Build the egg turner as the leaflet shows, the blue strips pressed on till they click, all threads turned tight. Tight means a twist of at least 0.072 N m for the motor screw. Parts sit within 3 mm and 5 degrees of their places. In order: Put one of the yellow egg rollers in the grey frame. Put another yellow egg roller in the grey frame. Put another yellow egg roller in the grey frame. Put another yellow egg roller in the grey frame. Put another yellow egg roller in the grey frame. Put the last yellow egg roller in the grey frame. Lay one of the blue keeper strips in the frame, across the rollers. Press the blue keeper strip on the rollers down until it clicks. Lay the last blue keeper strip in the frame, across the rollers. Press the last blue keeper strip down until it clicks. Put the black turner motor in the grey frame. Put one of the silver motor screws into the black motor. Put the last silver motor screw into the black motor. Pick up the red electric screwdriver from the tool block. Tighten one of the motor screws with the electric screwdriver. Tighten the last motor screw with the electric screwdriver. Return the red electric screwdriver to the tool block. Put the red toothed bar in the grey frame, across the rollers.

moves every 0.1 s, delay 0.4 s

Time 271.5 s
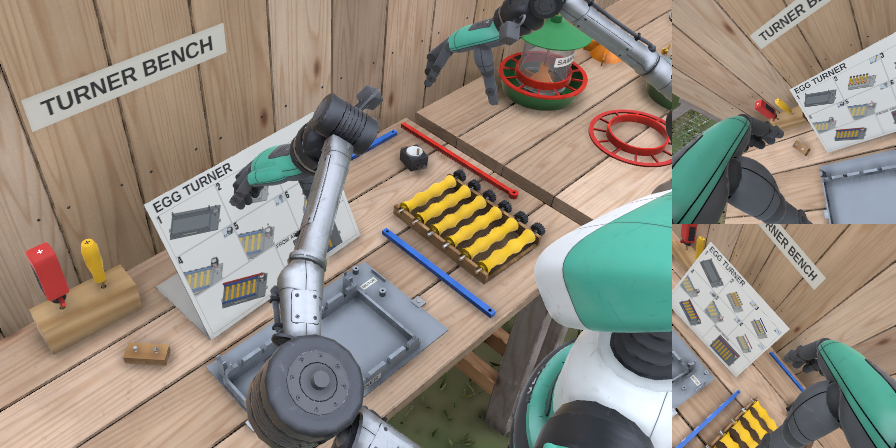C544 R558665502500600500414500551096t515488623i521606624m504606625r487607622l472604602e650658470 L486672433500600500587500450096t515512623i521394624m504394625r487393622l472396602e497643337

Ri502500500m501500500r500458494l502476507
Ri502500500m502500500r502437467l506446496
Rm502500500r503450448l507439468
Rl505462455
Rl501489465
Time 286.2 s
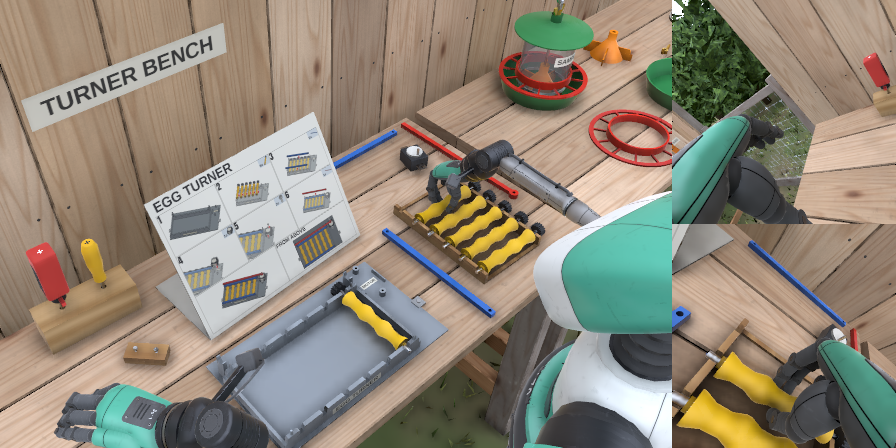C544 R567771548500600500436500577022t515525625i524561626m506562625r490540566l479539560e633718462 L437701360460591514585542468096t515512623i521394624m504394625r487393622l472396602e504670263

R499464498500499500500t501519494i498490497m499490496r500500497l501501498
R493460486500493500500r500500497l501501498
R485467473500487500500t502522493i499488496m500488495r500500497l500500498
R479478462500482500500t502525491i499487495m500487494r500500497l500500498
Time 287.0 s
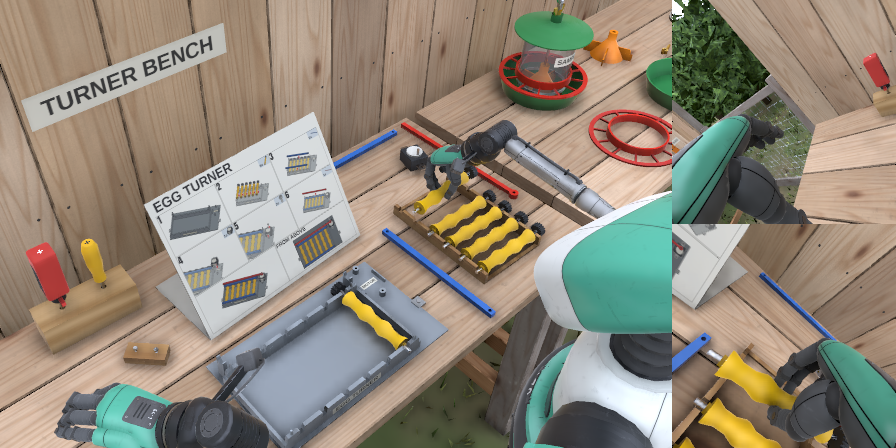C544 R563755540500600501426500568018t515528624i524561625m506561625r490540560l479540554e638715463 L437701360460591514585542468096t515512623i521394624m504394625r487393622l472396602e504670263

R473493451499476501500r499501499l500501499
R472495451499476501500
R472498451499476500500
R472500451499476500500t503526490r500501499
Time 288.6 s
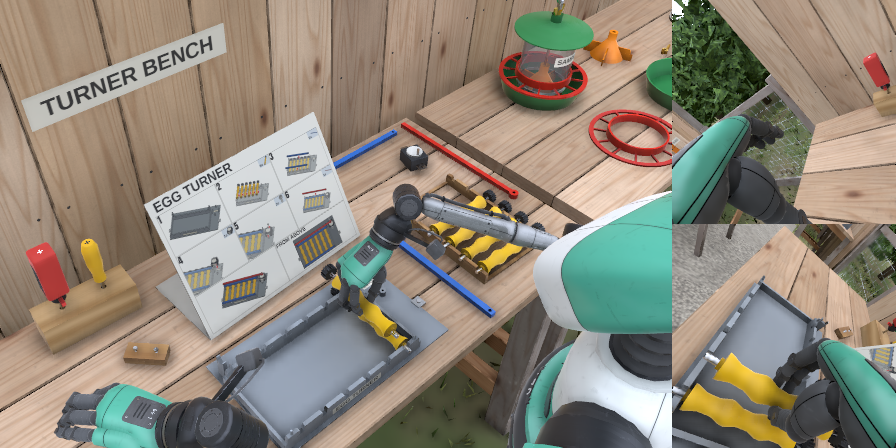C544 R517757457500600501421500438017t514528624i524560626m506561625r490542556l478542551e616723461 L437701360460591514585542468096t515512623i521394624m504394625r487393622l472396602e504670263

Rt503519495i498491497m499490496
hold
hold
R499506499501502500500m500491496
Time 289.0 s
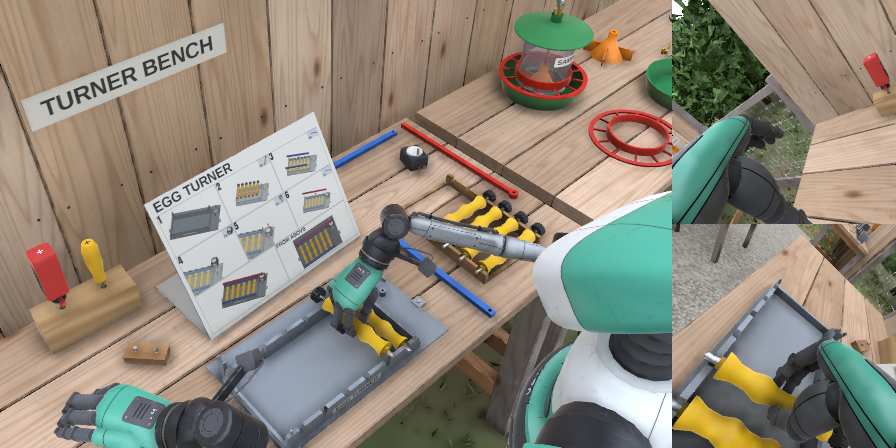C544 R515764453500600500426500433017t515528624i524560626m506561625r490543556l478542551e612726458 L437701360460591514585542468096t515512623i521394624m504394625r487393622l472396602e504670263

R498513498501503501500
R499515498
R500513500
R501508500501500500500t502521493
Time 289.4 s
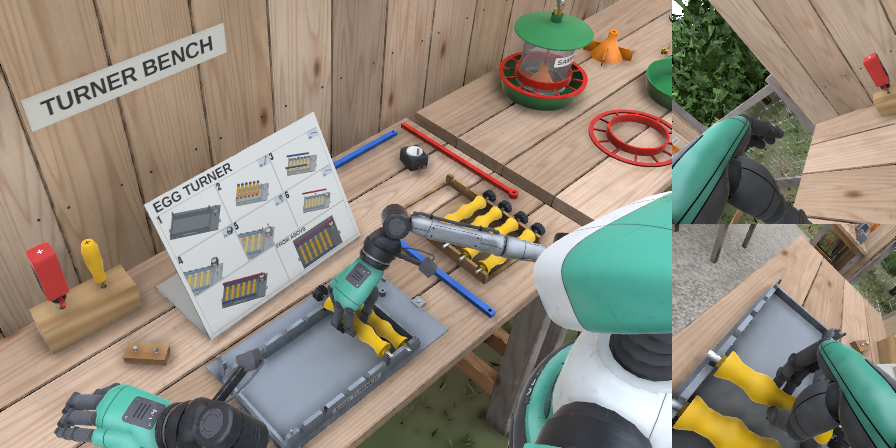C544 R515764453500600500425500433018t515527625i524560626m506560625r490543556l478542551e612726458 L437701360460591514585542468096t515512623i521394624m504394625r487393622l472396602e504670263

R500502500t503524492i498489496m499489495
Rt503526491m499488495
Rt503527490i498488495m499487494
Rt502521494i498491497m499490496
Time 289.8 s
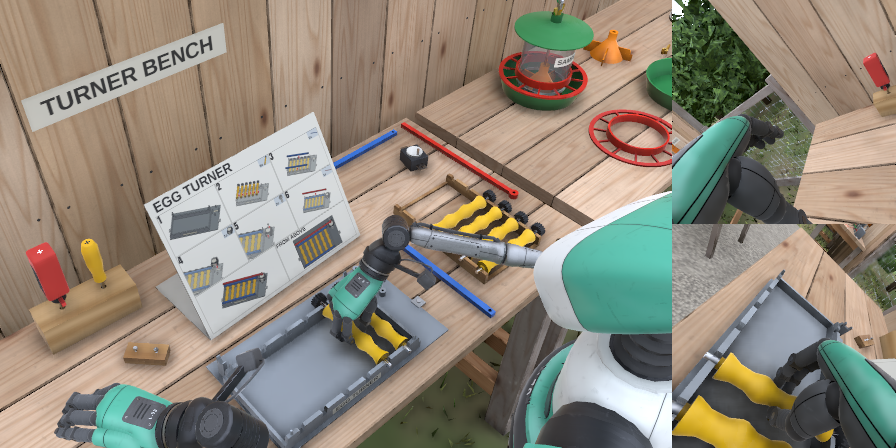C544 R515770452499600501424500435018t515527625i524560625m507560625r490543556l478542551e613727456 L437701360460591514585542468096t515512623i521394624m504394625r487393622l472396602e504670263

Rt501507499i499497499m499497499
R500498500t500499500i500501500m500501500
Rt500499500i500501500m500501500
R500496500t500499500i500502500m500502500
R501481501t500498500i500502500m500502500
R503465504500502500500t500495500i500507500m500507500r500499501l500499501
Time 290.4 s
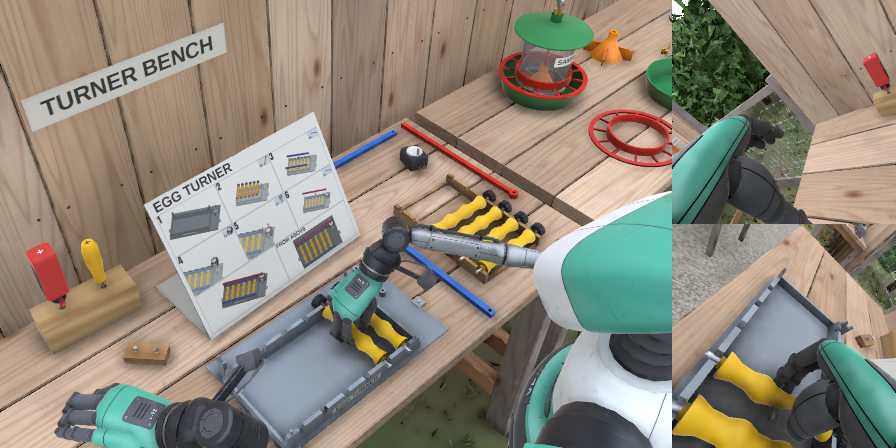C544 R514770452499600502424500435019t515527625i523561625m507561626r490543556l478542551e613727456 L437701360460591514585542468096t515512623i521394624m504394625r487393622l472396602e504670263

R511465515499508500500t500494500i500510500m500510500r500499502l500500503
R520473527499514500500t500497500i500508500r500498506l500499504
R527482537499519500500r500499504l501497504
R531488542500522500500l501498505e536490504
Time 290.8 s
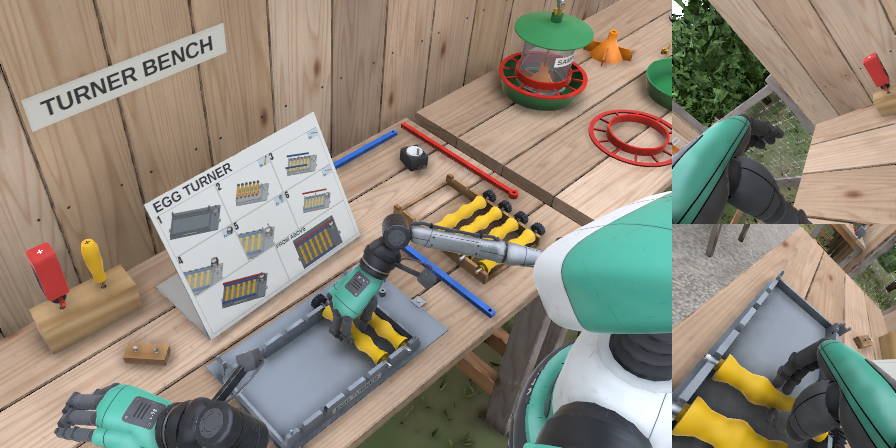C544 R515767452499600502424500435023t515525625i524563625m507563626r490543556l478542551e613727457 L437701360460591514585542468096t515512623i521394624m504394625r487393622l472396602e504670263

R532491543500523499500r500498503e536490501
R532492543500523499500r500498503e533489500
R531492543500523500500r500499503l500500502
R532494543500523500500
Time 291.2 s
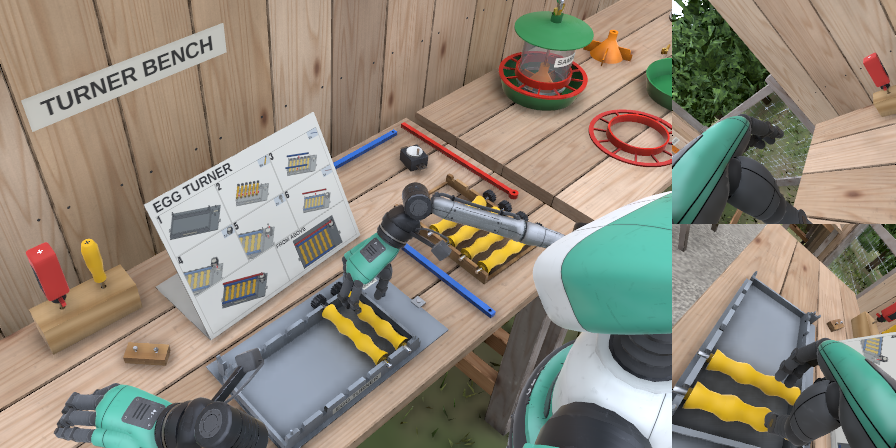C544 R522754463499600501413499451037t515521625i524572626m507572626r490541560l478540555e622722461 L437701360460591515585542468096t515512623i521394624m504394625r487393622l472396602e504670263

R532496544500523499500r500501501
R532498544500523499500r500501501
R532501543500523499500r500501501
R532502543500523499500r500500501
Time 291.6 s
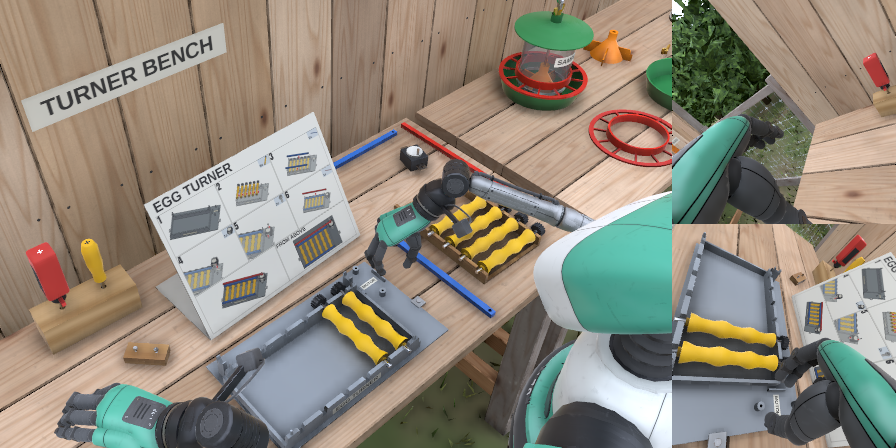C544 R536750482499600501401499483037t515521625i524572626m507573626r490539564l479539559e637717461 L437701360460591514585542468096t515512623i521394624m504394625r487393622l472396602e504670263

R532504543500523499500r500500501
R532506543500523499500
R532507543500523499500
R532508543500523500500
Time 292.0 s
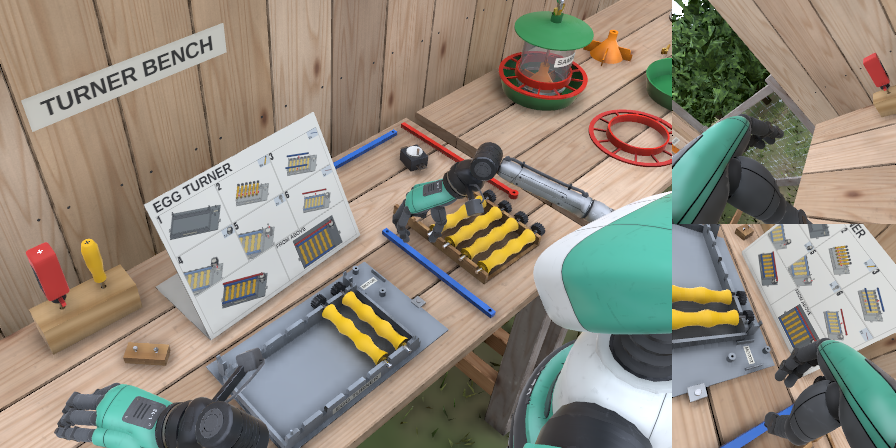C544 R549749501500600501402499518037t515521625i524572626m507573626r490540565l478539560e646715459 L437701360460591515585542468096t515512623i521394624m504394625r487393622l472396602e504670263

R531509543500523500500
R529512540500521499500
R522521531501516499500
R514529519501510499500
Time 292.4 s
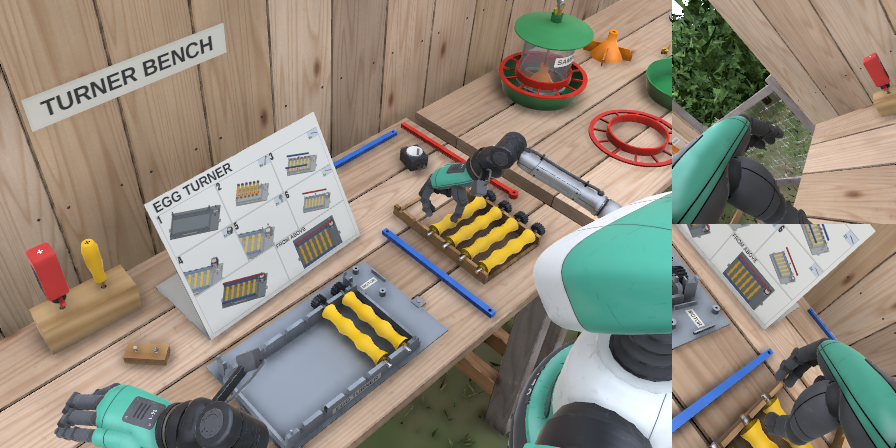C544 R563751519500600500414500550037t515521625i524572626m507573626r490540566l478539560e649716456 L437701360460591514585542468096t515512623i521394624m504394625r487393622l472396602e504670263

R507521508500505499500
R501508502
hold
hold
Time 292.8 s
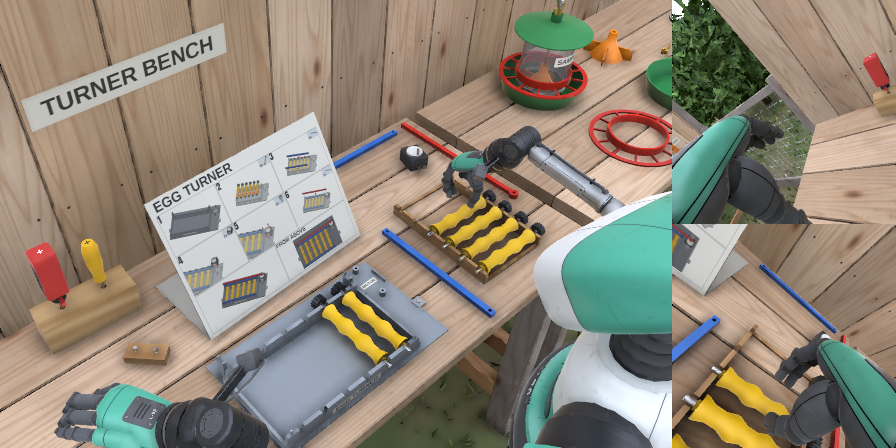C544 R576758537500600499434500575037t515521625i524572626m507573626r490540566l478539560e647717456 L437701360460591514585542468096t515512623i521394624m504394625r487393622l472396602e504670263

R498509499
R496518500501500500500
R495521500
R495519500
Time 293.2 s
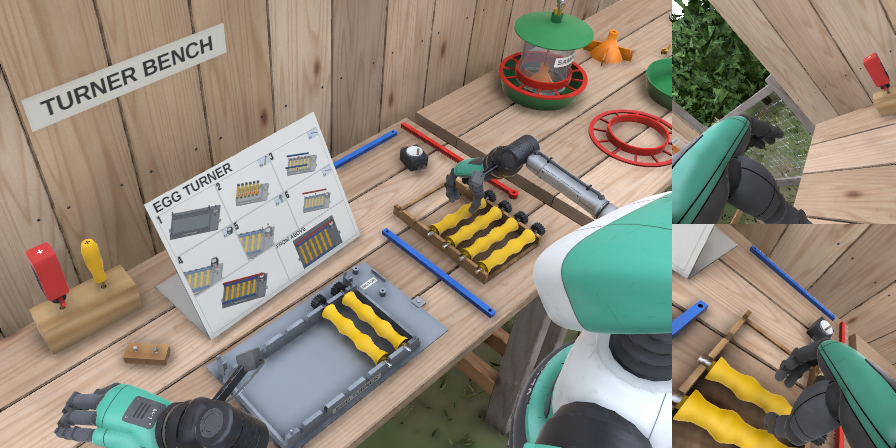C544 R577762539500600499436501577037t515521625i524572626m507573626r490540566l478539560e647718456 L437701360460591514585542468096t515512623i521394624m504394625r487393622l472396602e504670263

R497512500
R499504500
hold
hold
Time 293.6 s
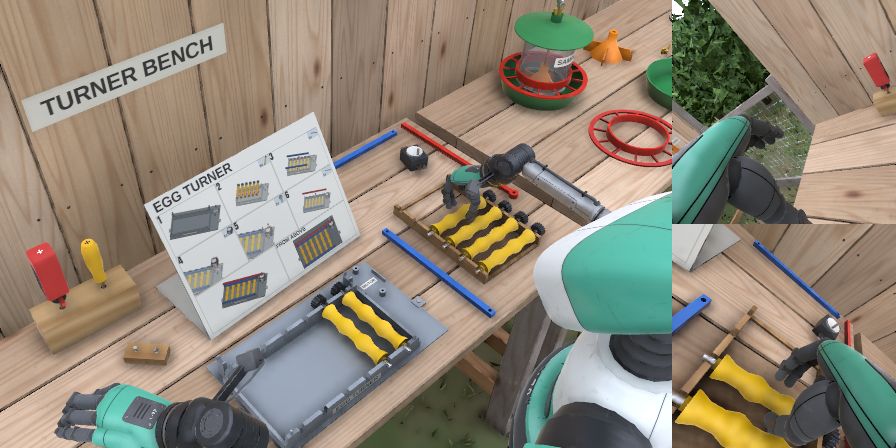C544 R576768539500600500436500577037t515521625i524572626m507573626r490540566l478539560e645720455 L437701360460591514585542468096t515512623i521394624m504394625r487393622l472396602e504670263

Rt500507500i500494500m500494500
hold
Rt500507500i500494500m500494500
Rt500506500i500494500m500494500
Rt500501500i500494500m500494500
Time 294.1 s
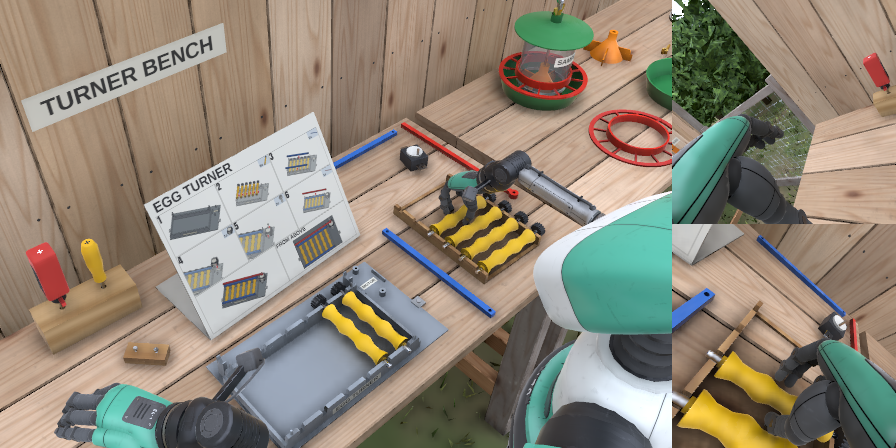C544 R575771539500600500436500577037t515521625i524572626m507573626r490540566l478539560e644721455 L437701360460591514585542468096t515512623i521394624m504394625r487393622l472396602e504670263

Rt500500499i500494499m500494499
Rt500504499i500498499m500498499
Rt501516496i499496498m499496498r500500499l501500499
Rt502525492i499492497m499493496r500500497l501500497
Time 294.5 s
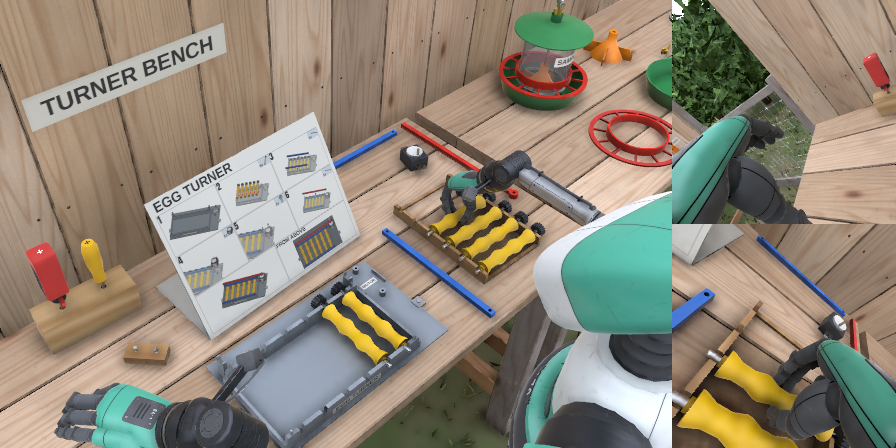C544 R575771539500600500436500577021t515528625i524564626m507564626r490540566l478539560e644721455 L437701360460591514585542468096t515512623i521394624m504394625r487393622l472396602e504670263

Rt503530489i498487496m499488494
R500489500t503528490r500500497l501500497
R500471500r500500497l501500498
R495462494500496500500r500500497l500500498
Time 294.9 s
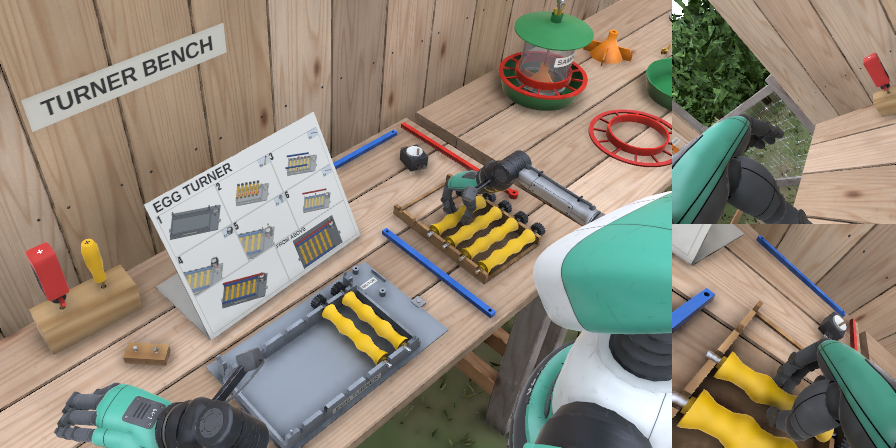C544 R575771539500600500436500577019t515528625i524562625m507562625r490540566l479539560e644721455 L437701360460591514585542468096t515512623i521394624m504394625r487393622l472396602e504670263

R487464482500491500500r500500497l500500498
R479473471500486500500
R473483463500482500500r500501497l500501498
R469490458499479500500
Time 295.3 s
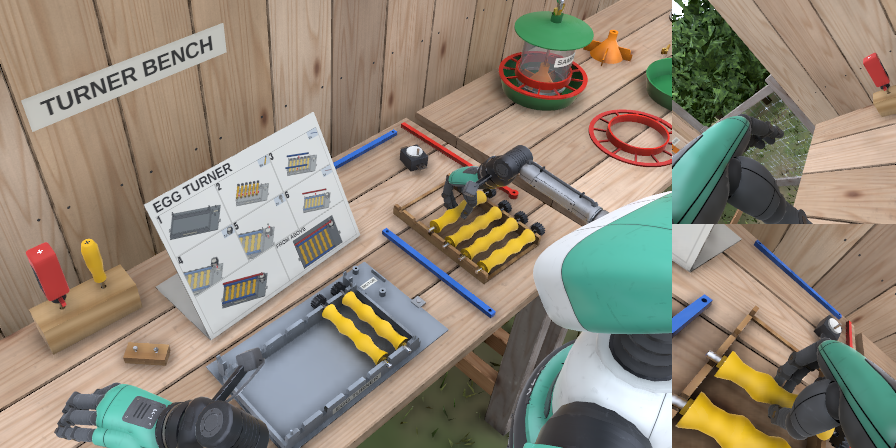C544 R575766539500600500436500577017t515530625i524562625m506562625r490540562l479539556e645719456 L437701360460591514585542468096t515512623i521394624m504394625r487393622l472396602e504670263

R467492457499478500500
R467492457500479500500r499501499l500501498
R467492457500479501500
R467494456499478501500
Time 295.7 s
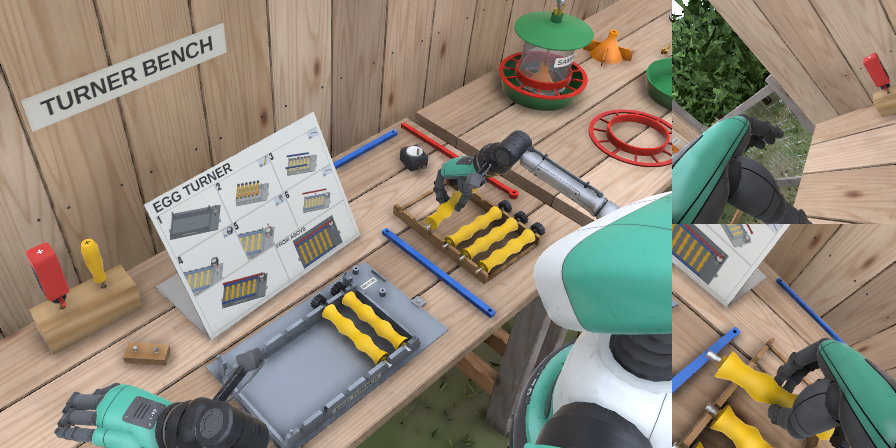C544 R567754527500600501423499563017t515530625i524562625m506562625r491540559l479540554e648717456 L437701360460591514585542468096t515512623i521394624m504394625r487393622l472396602e504670263

R467495456499478500500m499488495r500501499l500501499
R467497456499478500500
R467499457499479501500
R467500456500479501500
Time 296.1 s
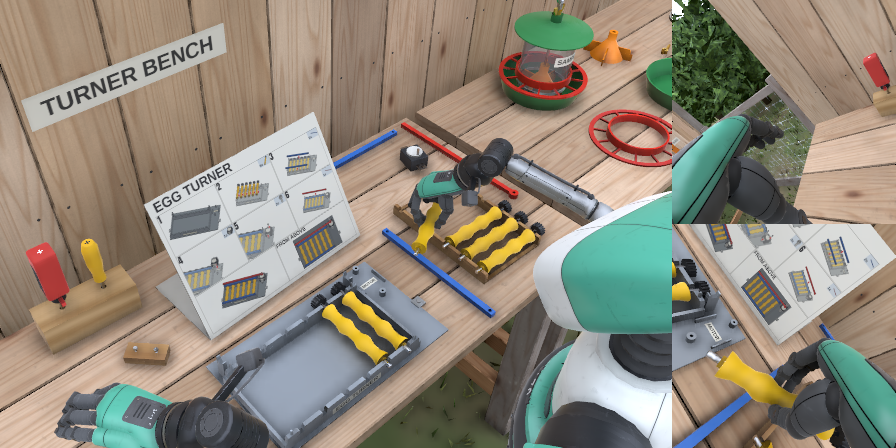C544 R553751509500600501407500536017t515530625i524562625m506562625r490541557l478541551e646716457 L437701360460591514585542468096t515512623i521394624m504394625r487393622l472396602e504670263

R467502456500478500500
R467504456499478500500
R467505456499479501500
R467506456500479501500
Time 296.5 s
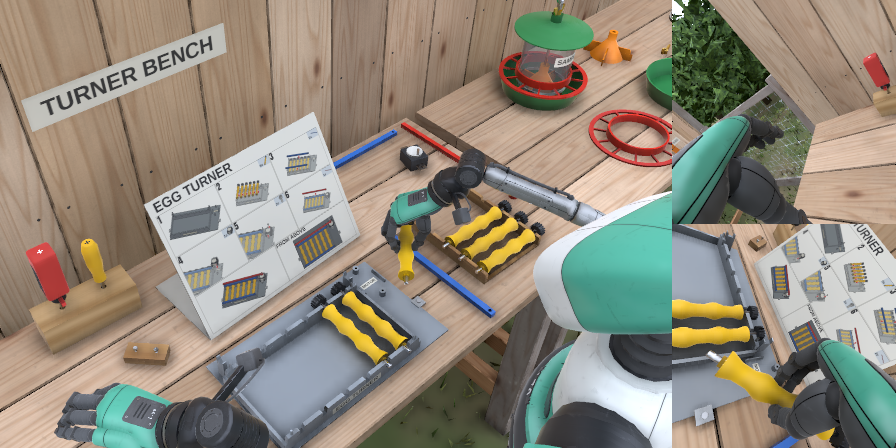C544 R537750487500600501400500500017t515530625i524562625m506562625r490542556l478542551e637717462 L437701360460591514585542468096t515512623i521394624m504394625r487393622l472396602e504670263

R468507457500479501500
R468507457499479501500
R468508457499479500500
R473515463500482500500
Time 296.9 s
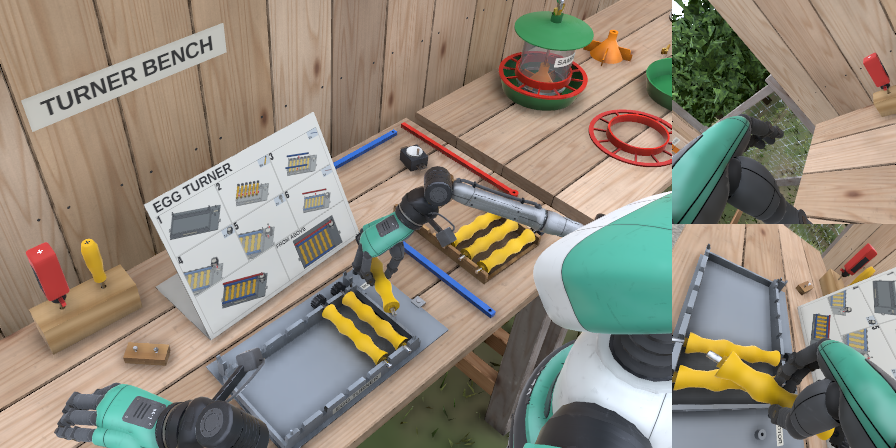C544 R525751470500600500404500472017t515530625i524562625m506562625r490542556l478542551e627720462 L437701360460591514585542468096t515512623i521394624m504394625r487393622l472396602e504670263

R482525474500488501500
R491525486500494501500
R497513495
R500502500500499500500
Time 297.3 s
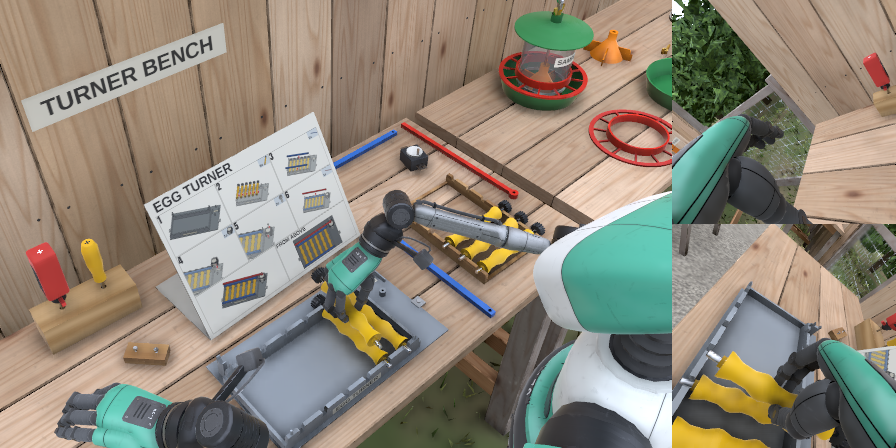C544 R511755451500600500418500443017t515530625i524562625m506562625r490542556l478542551e610724460 L437701360460591514585542468096t515512623i521394624m504394625r487393622l472396602e504670263

hold
hold
R500507499500502500500
R501513498
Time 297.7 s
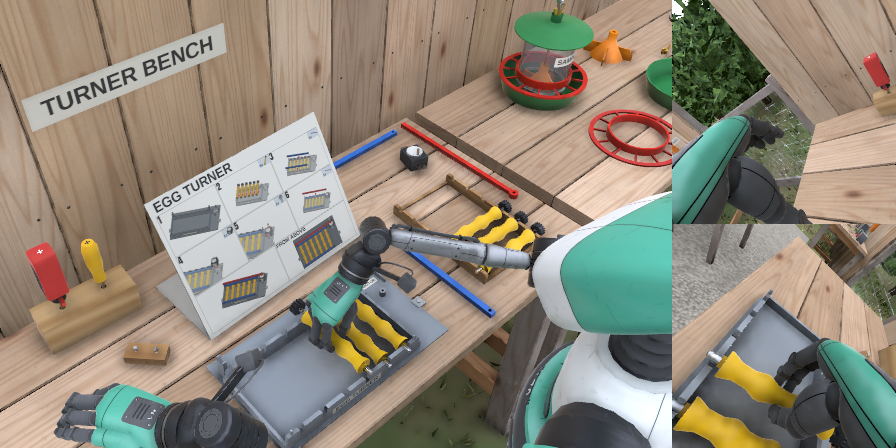C544 R505764444499600500425500433017t515530625i524562625m506562625r490542556l478542551e603726456 L437701360460591514585542468096t515512623i521394624m504394625r487393622l472396602e504670263

R501515498
R500513500
R500508500
hold
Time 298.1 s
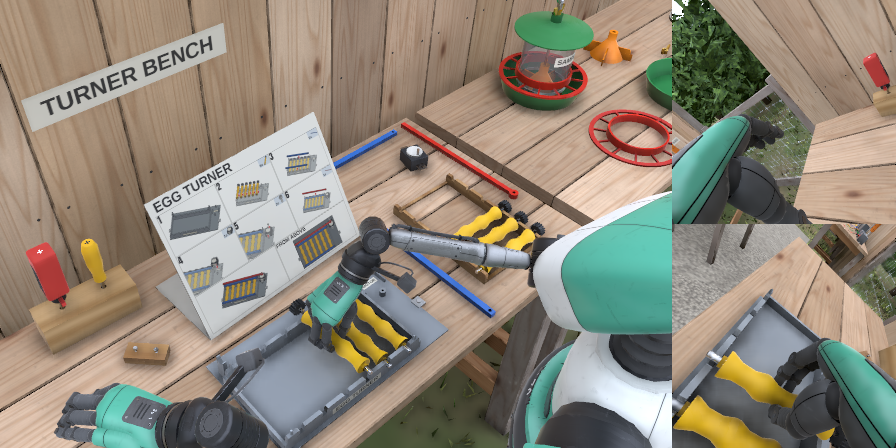C544 R505766444500600500425500434017t515530625i524562625m506562625r490542556l478542551e604727455 L437701360460591514585542468096t515512623i521394624m504394625r487393622l472396602e504670263

Ri498486495r500501500
hold
hold
hold
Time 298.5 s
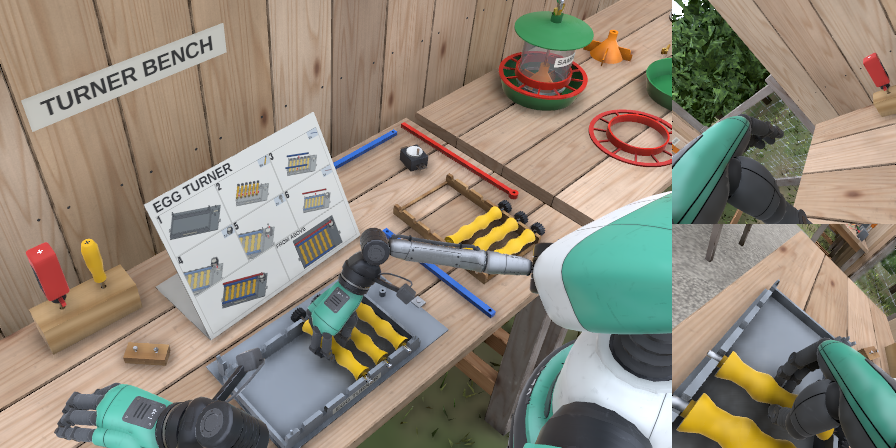C544 R505770444500600500425500434017t514530625i524562625m506562625r490542556l478542551e604728455 L437701360460591514585542468096t515512623i521394624m504394625r487393622l472396602e504670263

Rt502514496i499493498m500494498
R500498500t501500500i499500500m500499500
Rt500499500i500501500m500501500
R500496500t500499500i500502500m500502500
R501481501499501500500t500499500i500502500m500502500
R503466503499502500500t500498500i500503500m500503500
R512465513500507500500t500493500i500508500m500508500r500498503l500498503
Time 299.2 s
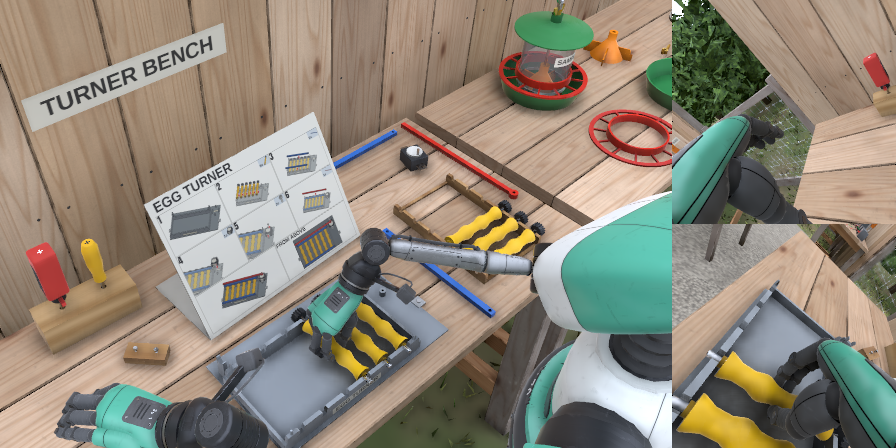C544 R505770444500600500425500434020t515528625i523563626m506563626r490543556l478542551e604728455 L437701360460591514585542468096t515512623i521394624m504394625r487393622l472396602e504670263

R522472525500513500500r500497504l500499503
R531482533500517499500r500498506l501498506e537493508
R536489537500520499500l501499503e542492506
R537492538500521500500e545490505
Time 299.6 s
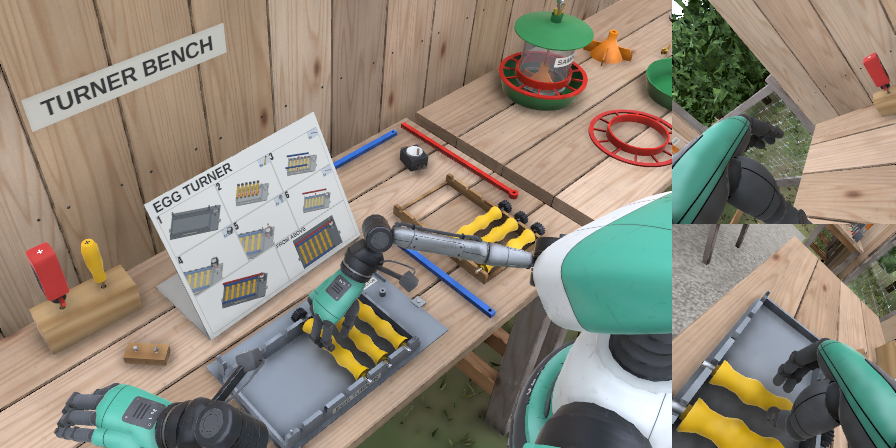C544 R506760445499600499423499436025t515526625i524566626m506566626r490543556l478542551e604726456 L437701360460591514585542468096t515512623i521394624m504394625r487393622l472396602e504670263

R536493539500521500500t500500499r500500502l500500502
R536493539500521500500r500500502l500500503
R536493539500521499500r500500502l500500502
R537495539500520499500r500500502l500500502
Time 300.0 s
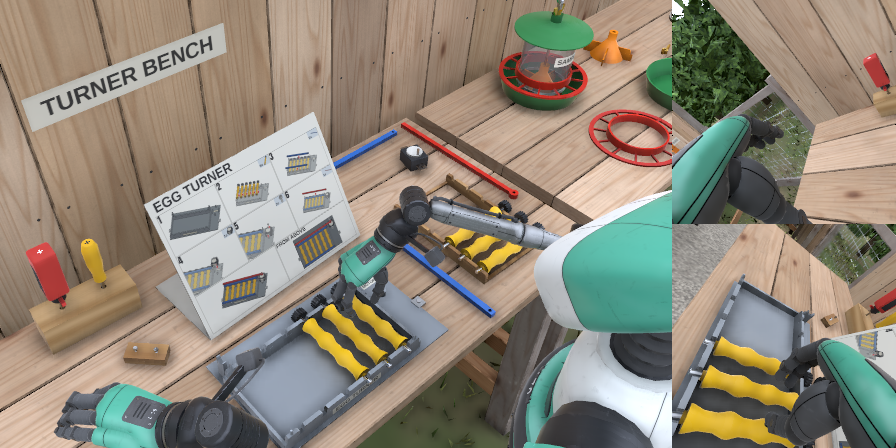C544 R522753461499600500407499463037t515521625i524572626m506572626r490540562l479540556e624722461 L437701360460591514585542468096t515512623i521394624m504394625r487393622l472396602e504669263

R537497539500520499500e531493490
R537499539500521500500
R537500539500521499500
R537502539500521499500
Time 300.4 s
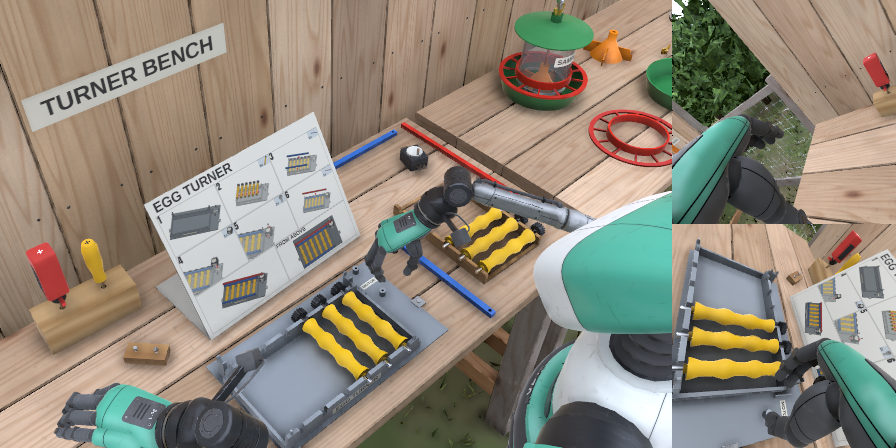C544 R536750476499600500401499489037t515521624i524572626m506572626r490540565l478539558e638717461 L437701360460591515585542468096t515512623i521394624m504394625r487393622l472396602e504670263

R537504539501521499500
R537506539501521499500
R537506538500521499500
R537507538500521499500
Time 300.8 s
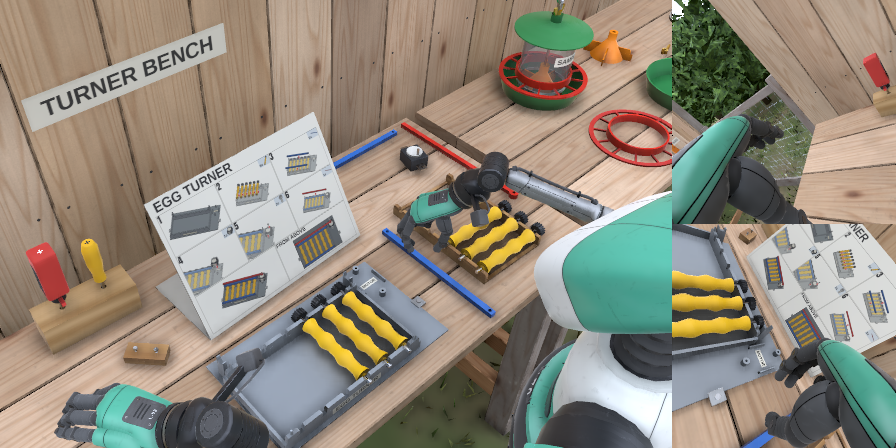C544 R551749493499600499402499520037t515521624i524572626m506572626r490540566l478539559e650715456 L437701360460591515585542468096t515512623i521394624m504394625r487393622l472396602e504670263

R537508538500521499500
R536509538500521499500
R534512536500520499500
R526521527501515499500
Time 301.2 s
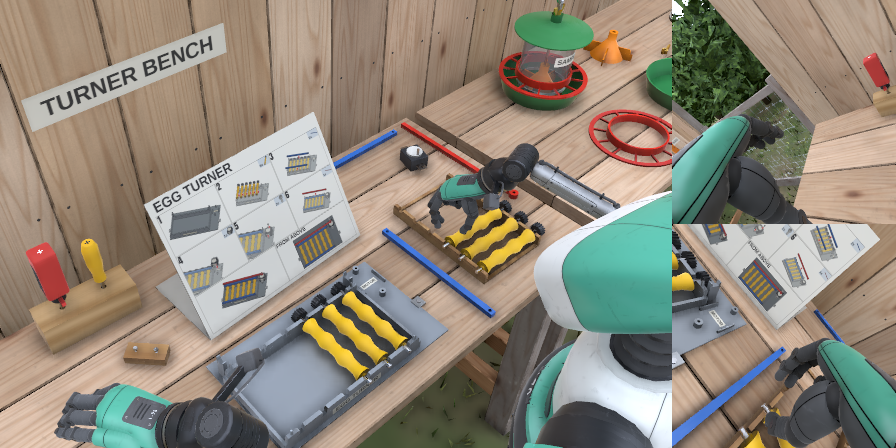C544 R569751512499600500415499553037t515521624i524572626m506572626r490540566l478539560e656717449 L437701360460591514585542468096t515512623i521394624m504394625r487393622l472396602e504670263

R516528517501509500500
R507521508500504500500
R502508502
hold
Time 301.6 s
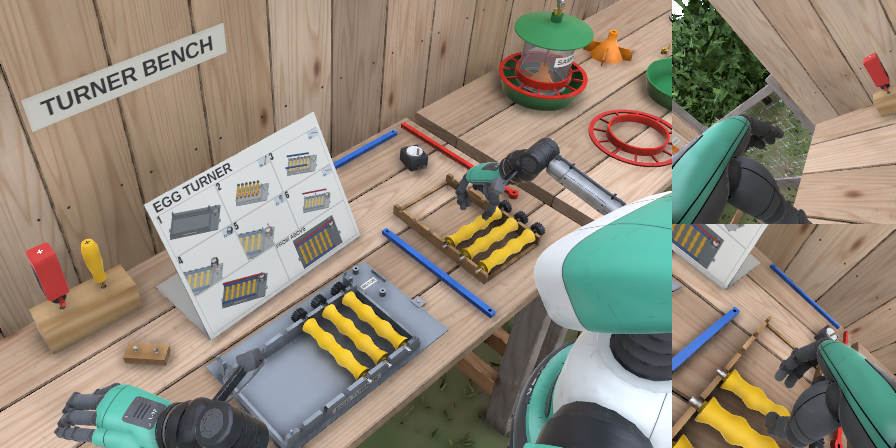C544 R583757527500600500433500574037t515521624i524572626m506572626r490540566l478539560e656719447 L437701360460591514585542468096t515512623i521394624m504394625r487393622l472396602e504669263

hold
hold
R497510500
R495519501
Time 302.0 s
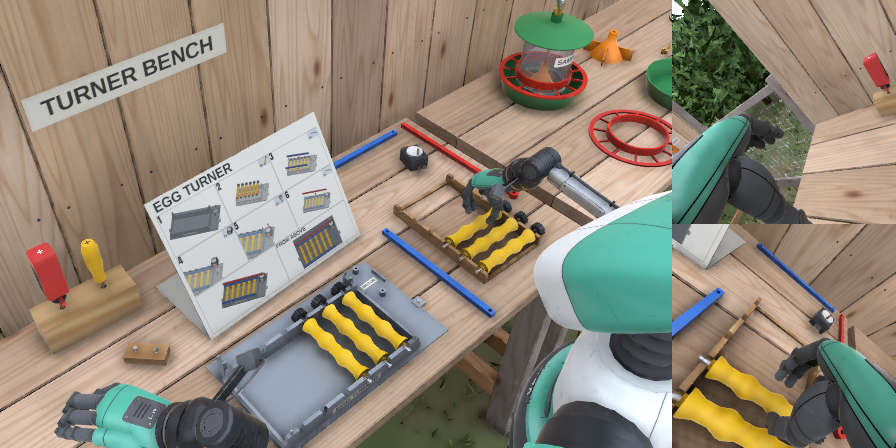C544 R585762529499600500436500577037t515521624i524572626m506572626r490540566l478539560e655720446 L437701360460591514585542468096t515512623i521394624m504394625r487393622l472396602e504670263

R494522501
R495520500500500499500
R496512500
hold
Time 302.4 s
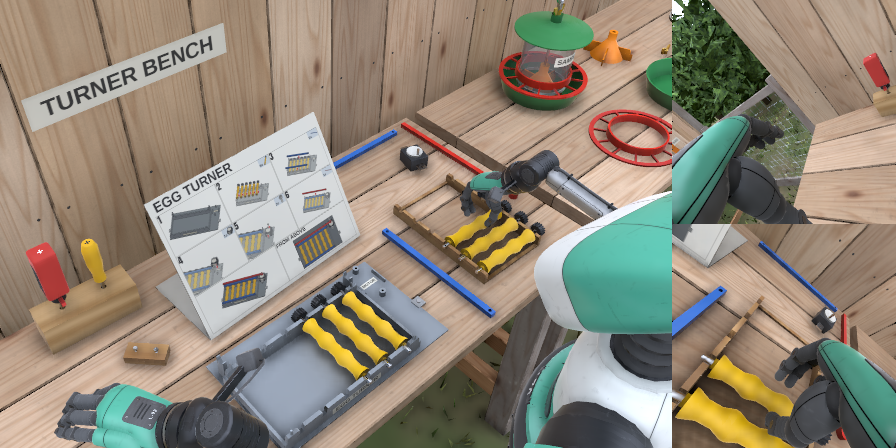C544 R584765529500600500436500577037t515521624i524572626m506572626r490540566l478539560e655721446 L437701360460591514585542468096t515512623i521394624m504394625r487393622l472396602e504669263

hold
hold
hold
Rt500502501i500496500m500496500
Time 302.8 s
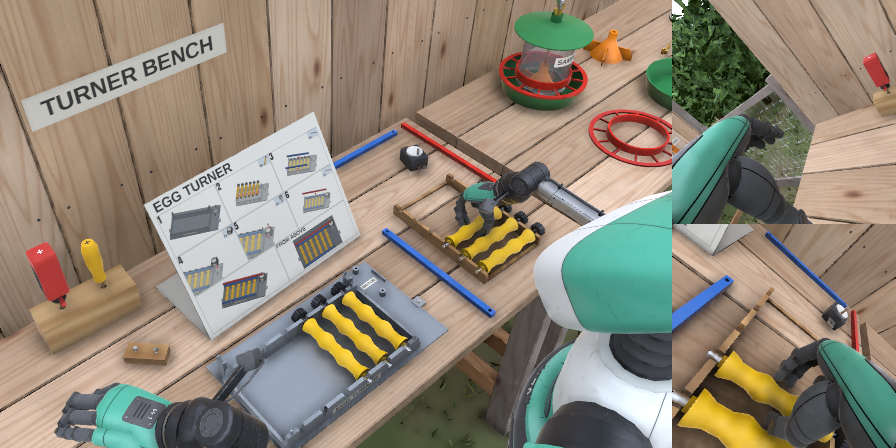C544 R582772530501600500436501577037t515521624i524572626m506572626r490540566l478539560e652722446 L437701360460591514585542468096t515512623i521394624m504394625r487393622l472396602e504670263

Rt500504501i500494500m500494500
Ri500494500m500494500
Rt500506500i500494500m500494500
Rt500506500i500494500m500494500
Rt500506500i500494500m500494500
Rt500501500m500494500
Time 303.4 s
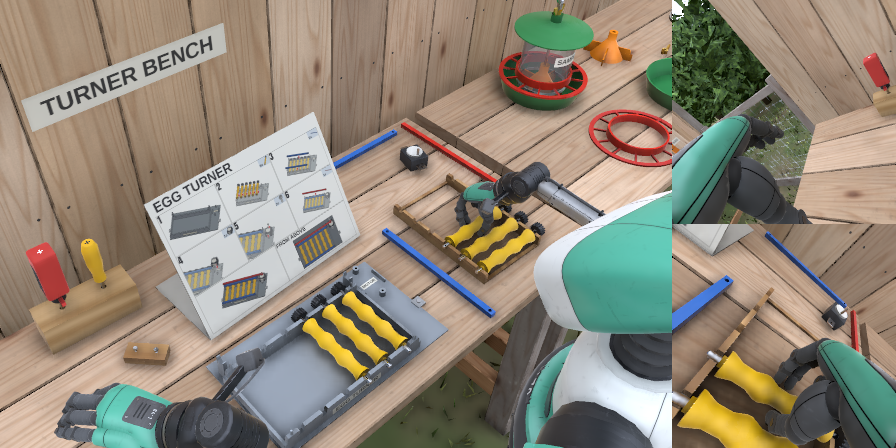C544 R582772530501600500436500577028t515524625i524567626m506567626r490540566l478539560e652722446 L437701360460591514585542468096t515512623i521394624m504394625r487393622l472396602e504669263

Rt501507498i499496499m500497498
Rt502518494i499493497m499493496r500501498l501500498
Rt503527490i498489495m499490494r500500497
R500497500t503527490i498488495m499488494r500500497l501500497
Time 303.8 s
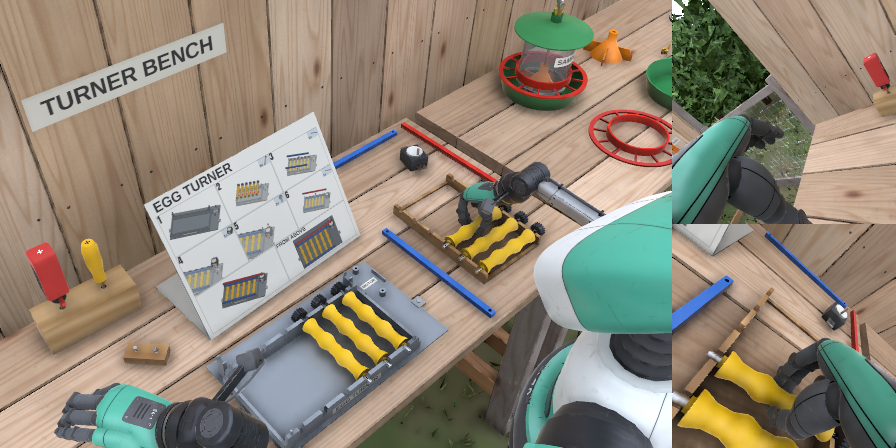C544 R582772529500600500436500577020t515527625i524562626m506562626r490540566l478539560e652722446 L437701360460591514585542468096t515512623i521394624m504394625r487393622l472396602e504669263

R500481500i498486495r500500497
R499464498t502525491r500500497l500500498
R491462490500495500500r500500497l500500498
R480468480500490500500r500500497l500501498
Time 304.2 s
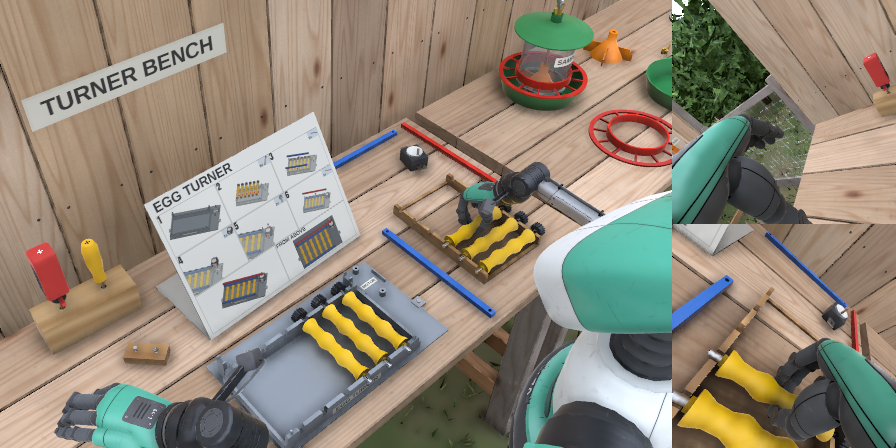C544 R583772529501600500436501577017t515529624i524562625m506562625r490540564l479539558e652722446 L437701360460591514585542468096t515512623i521394624m504394625r487393622l472396602e504670263

R471478470500485500500
R466487463500482500500i498487496r500501497l500501498
R464492461499481500500
R463492461499480500500
